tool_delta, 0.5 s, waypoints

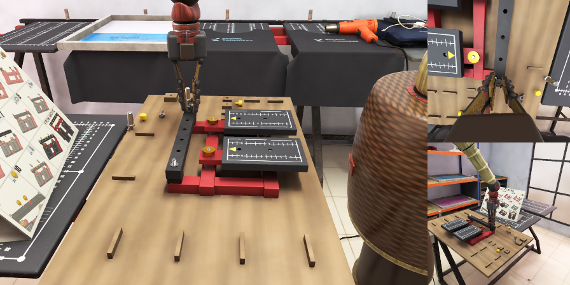R -65 361 841, 0 100 0, -100 0 -7, 16. Camera 461, 0 50 87, 100 1 0

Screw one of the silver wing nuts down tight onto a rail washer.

R499500501500500639494
